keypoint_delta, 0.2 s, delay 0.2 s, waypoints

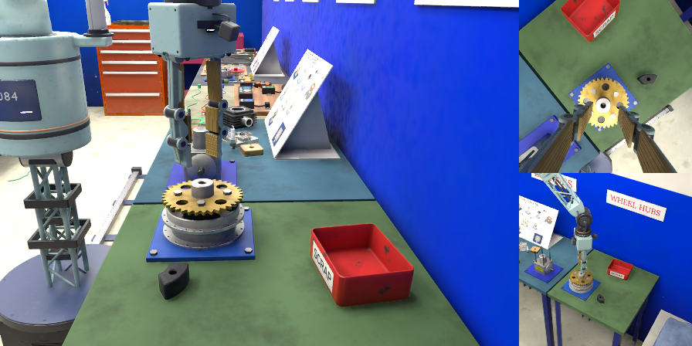R -106 245 737, 0 100 0, -67 0 -74, 58. Camera 425, 0 37 93, 100 -1 0

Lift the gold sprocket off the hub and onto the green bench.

R500530511500500498500500498
